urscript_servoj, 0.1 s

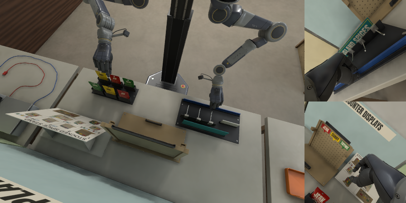R joints 80 87 -92 121 46 -38 47, 510 -238 296, 41 10 -91, 88 22 42, 5, tips 15 32 125, 16 61 126, 6 44 75, -10 40 66, -21 39 60. L joints 90 73 -144 110 -24 -45 96, 388 358 23, 21 21 -96, -97 -6 -23, 0, tips 15 -37 125, 16 -52 126, 6 -44 73, -10 -40 65, -21 -39 59. Torso joints 594. Base. Camera 870 99 874, -42 -13 -90, -29 96 0
servoj([1.3973, 1.5223, -1.5996, 2.1067, 0.8076, -0.6611, 0.8223]) # right
rq_move(242) # right
set_thumb([0.015, 0.032, 0.125]) # right
set_index([0.016, 0.061, 0.126]) # right
set_middle([0.006, 0.044, 0.075]) # right
set_ring([-0.010, 0.040, 0.066]) # right
set_little([-0.021, 0.039, 0.060]) # right
servoj([1.5745, 1.2724, -2.5076, 1.9117, -0.4196, -0.7875, 1.6695]) # left
rq_move(255) # left
set_thumb([0.015, -0.037, 0.125]) # left
set_index([0.016, -0.052, 0.126]) # left
set_middle([0.006, -0.044, 0.073]) # left
set_ring([-0.010, -0.040, 0.065]) # left
set_little([-0.021, -0.039, 0.059]) # left
set_torso([0.594])
set_base([0.000, 0.000, 0.0000])

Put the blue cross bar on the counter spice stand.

servoj([1.3990, 1.5223, -1.5995, 2.1077, 0.8080, -0.6604, 0.8218]) # right
rq_move(243) # right
set_thumb([0.014, 0.032, 0.125]) # right
set_index([0.015, 0.061, 0.126]) # right
set_middle([0.006, 0.043, 0.075]) # right
set_little([-0.021, 0.040, 0.060]) # right
servoj([1.5724, 1.3202, -2.4863, 1.9680, -0.3697, -0.8019, 1.6481]) # left
set_thumb([0.017, -0.054, 0.119]) # left
set_index([0.019, -0.039, 0.120]) # left
set_middle([0.006, -0.044, 0.070]) # left
set_ring([-0.010, -0.040, 0.062]) # left
set_little([-0.020, -0.039, 0.056]) # left
set_base([0.000, 0.000, -0.0001])
